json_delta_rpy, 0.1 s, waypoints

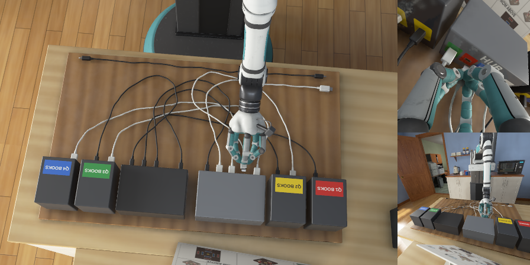R 703 139 67, 80 0 -60, -20 -94 -27, 11, tips 0 -12 143, 9 -3 142, 6 9 142, -4 17 145, -14 -11 145. Base. Camera 1075 31 1412, -31 -2 -95, -7 100 0

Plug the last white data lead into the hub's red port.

{"arm": {"position": {"x": -0.3, "y": 0.8, "z": -0.3}, "grip": 0.00, "thumb": {"thumb_x": 0.0, "thumb_y": 4.0, "thumb_z": -2.0}, "index": {"index_x": -4.0, "index_y": 1.2, "index_z": -2.6}, "middle": {"middle_x": -2.3, "middle_y": -3.5, "middle_z": -2.1}, "ring": {"ring_x": 1.0, "ring_y": -12.1, "ring_z": -5.5}, "little": {"little_x": 8.9, "little_y": 10.0, "little_z": -6.0}}, "base": {"forward": 0.1, "left": -0.1, "turn_left": 0.0}}
